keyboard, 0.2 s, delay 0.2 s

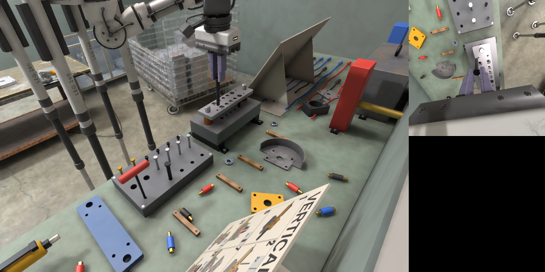R 24 262 597, 0 100 0, -73 0 69, 15. Base. Camera 1343, -3 62 78, 100 5 0

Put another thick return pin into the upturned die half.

> d3 f6 w3 x5
